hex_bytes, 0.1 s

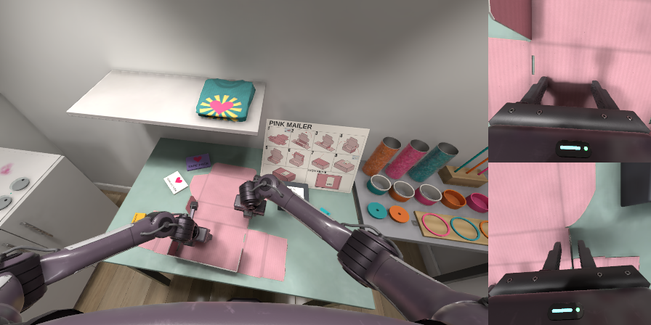R 25 776 363, 3 98 17, 97 1 -22, 30. L -177 820 286, 6 97 25, 98 0 -22, 80. Base. Camera 836, 0 78 62, 100 0 0

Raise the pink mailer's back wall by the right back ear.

7FC8017FD800800800CD380080080080080080045C800800800
